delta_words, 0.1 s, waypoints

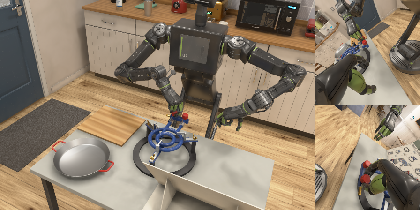R 116 832 1180, 0 100 -1, 76 0 -65, 20, tips 15 29 124, 24 66 125, 7 64 125, -10 43 56, -22 42 51. L 365 802 1035, 1 100 4, 91 1 -41, 66, tips 15 -6 124, 23 -87 125, 6 -87 125, -10 -40 66, -22 -39 60. Base. Camera 967, 2 56 83, 100 -3 0

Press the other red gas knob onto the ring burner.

R up 2 tipaway 0 close 13t500499500i500501500m500501500r500500500l501499501 L right 0 ccw 1 open 1t499501500i500500500m500499500r500500500l501500500 B500500500
